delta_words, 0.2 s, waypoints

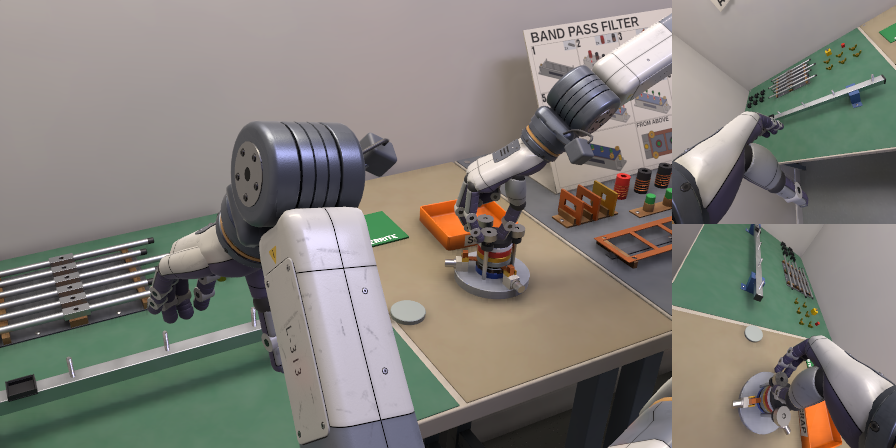R 216 566 950, 0 100 1, -100 0 9, 16, tips 15 30 124, 24 61 126, 6 62 125, -10 43 56, -22 42 51. L -91 424 544, 0 100 0, 72 0 -70, 96, tips 15 12 123, 21 -106 124, 4 -106 125, -13 -107 122, -28 -104 102. Base. Camera 665, 0 50 86, 100 1 0

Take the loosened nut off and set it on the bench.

R right 0 tipaway 0 close 15t500510497i499493498m500495498r500500499l500500500 L right 0 B500500500
